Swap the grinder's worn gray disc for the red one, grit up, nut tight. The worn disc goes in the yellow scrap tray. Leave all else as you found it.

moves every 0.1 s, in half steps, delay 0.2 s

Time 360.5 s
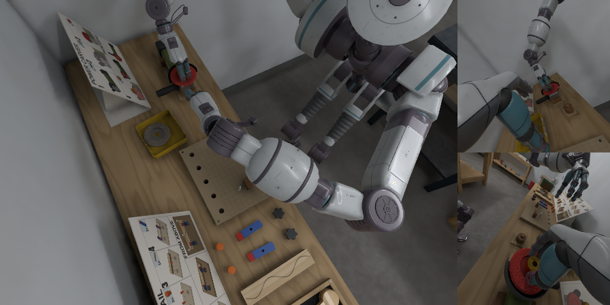C567 R453721439501600498535498406036t520529653i534585654m509586654e510604519 L480689366482593531552536422119t521514651i530370653m506370654e598676282

R498500501500384500500t500494499i500507500m500506499e428544443
R498500499502382499500t500493499i500508500m500508499
R499500498502382499500t500495500i500505500m500506500
R501500496502382501500t500499500m500502500
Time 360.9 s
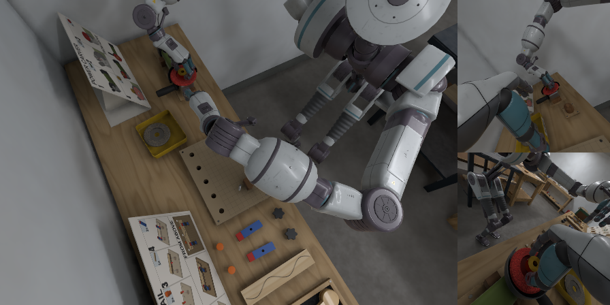C567 R452721439501600498580498440041t521527653i534588654m509588654e500612514 L479689366482593531552536422119t521514651i530370653m506370654e598675282

R501500498502382501500t500501501e471488415
R501498498502380501500m500499500
R501498498504380501500
R501498498504380501500
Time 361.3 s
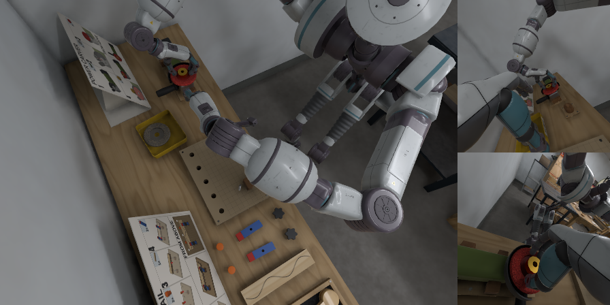C567 R452721439502600499596498529050t521523653i534593654m509593654e492614499 L479689366482593531552536422119t521514651i530370653m506370654e598675282

R502500499504382501500
R502500499502382501500
R502498499499382502500
R502498499499380502500
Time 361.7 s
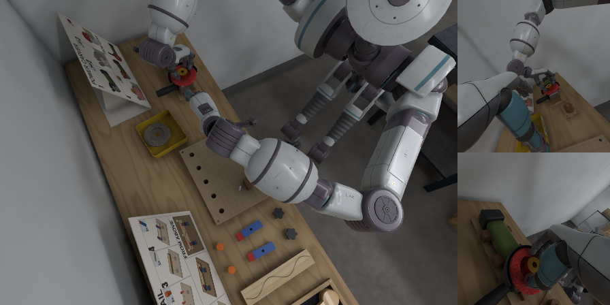C567 R452722439502600502543498590049t521524653i534593654m509593654e492610491 L479689366482593531552536422119t521514651i530370653m506370654e598675282

R502500501499380502500e535486561
R502500501499382502500
R502500499499384504500
R502500499499388504500e560494593
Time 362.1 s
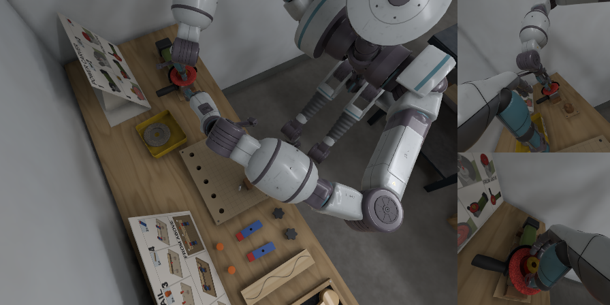C567 R452721439501600502461498592049t521524653i534593654m509593654e497607500 L479689366482593531552536422119t521514651i530370653m506370654e598676282

R502500501499392502500e570486585
R502498501498398501500t500501500e574496593
R502500499498398501500t500505500i500496501m500496501
R502500501498398501500
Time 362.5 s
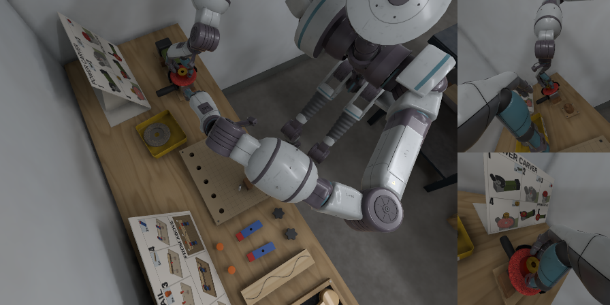C567 R452721439499600502411498546049t521524653i534593654m509593654e508606518 L479689366482593531552536422119t521514651i530370653m506370654e598676282

R501500502498418501500t500505500i500495500m500495500
R499500502498456501500t500505500i500494500m500494500
Rt500500499i500493500m500494500
Rt500499500i500494500m500495500
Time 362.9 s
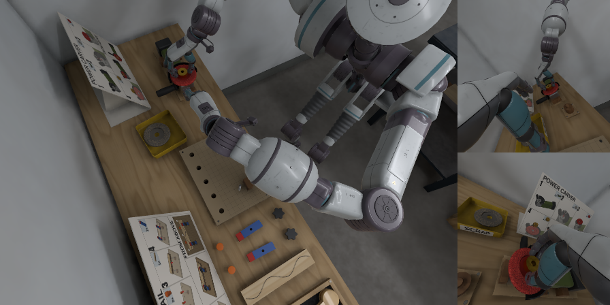C567 R452721439497600500403498478040t521528654i534588655m509588655e520608534 L479689366482593531552536422119t521514651i530370653m506370654e598676282

Ri500499500m500494500
Rt501508499i499496499m500498499
Rt502520496i499492498m500494497
Rt503529492i498487496m500490495
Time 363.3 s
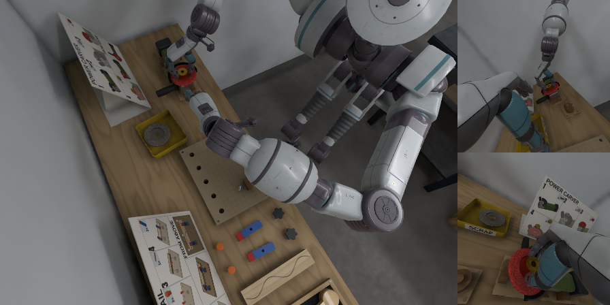C567 R452721439497600500403497476037t521526654i534584655m509582655e522608535 L479689366482593531552536422119t521514651i530370653m506370654e598675282

R500500500500510500500t502522495i499489497m500492497
R501500498501546498500t502522495i499488497m500491497e471504478
R501498498501584498500
R501498498500602500500t503523494i498487496m499490496e428498422
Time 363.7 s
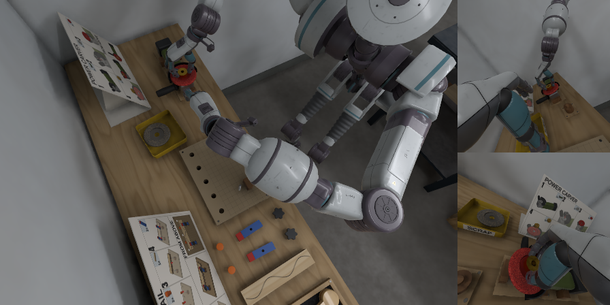C567 R452721439497600500402497481033t521530653i534583655m509582654e521608535 L479689366482593531552536422119t521514651i530370653m506370654e598675282

R499498498502602501500t504526493i497486496m499489496
R498498499502602501500t505529492i497485496m499487496e435476387
R498498499502608501500t505531491m499487495
R498498499502614499500i498485496
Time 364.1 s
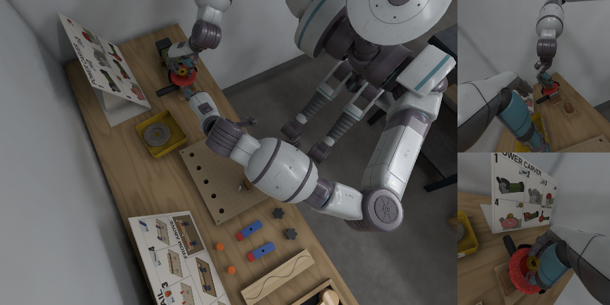C567 R452722439498600500412498548032t520530653i534583655m509582654e509608522 L479689366482593531552536422119t521514651i530370653m506370654e598675282

R498498499502616499500
R498498499502618499500e461496407
R498496501502618499500
R498496501501620498500
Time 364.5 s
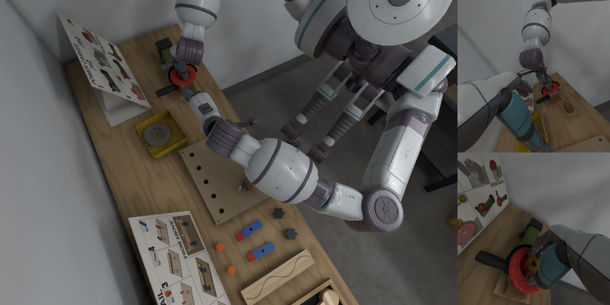C567 R452722438499600501463499593032t520529653i534582655m508581654e498605501 L479689366482593531552536422119t521514651i530370653m506370654e598675282

R497498503501620498500
R497496503501620498500
R497496503501618498500t508531491m500489496
R499496504499618498500
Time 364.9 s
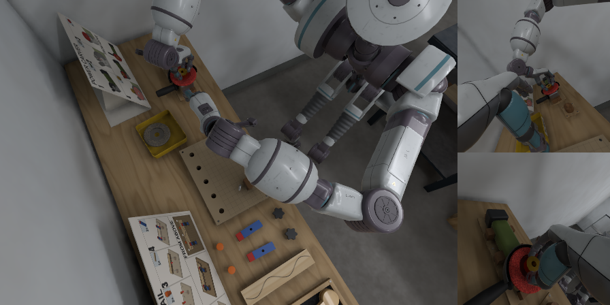C567 R452722438500600502544499590032t519529653i534582655m508581654e493608490 L479689366482593531552536422119t521514651i530370653m506370654e598675282

R499496504499620498500e506518547
R498498506499620498500
R498498506498620499500
R498496506498620499500
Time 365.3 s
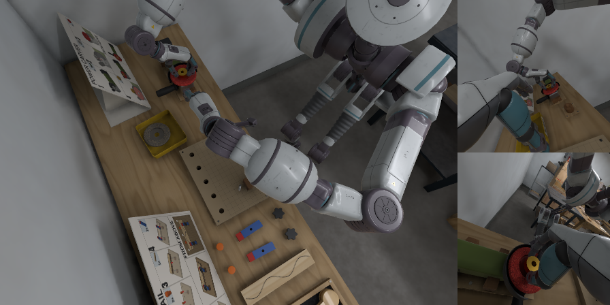C567 R452722438502600501599498517032t519530653i534582655m508581654e491612495 L479689366482593531552536422119t521514651i530370653m506370654e598675282

R500498506498620499500t509531491i497484495m500487495e553484581
R501498504498620499500t505517496i498491497m500493497
R501498504498620499500t500501500i500499500m500499500
R501496504498598499500t500499500i501500500m500501500
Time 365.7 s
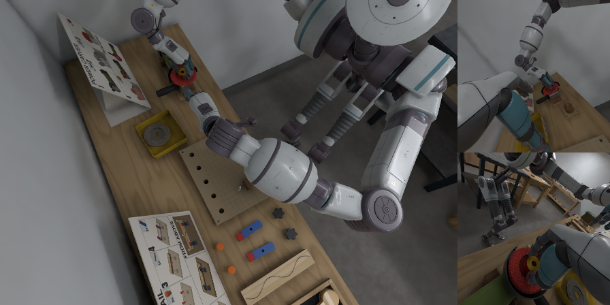C567 R452722438501600499579498438032t519530653i534583655m508582654e499611510 L479689366482593531552536422119t521514651i530370653m506370654e598676282

R501498504498554499500t500499500i500501500
R499498502498498501500
R496502499498438501500m500498499
R496502501500400500500t500496500i500503500m500502499
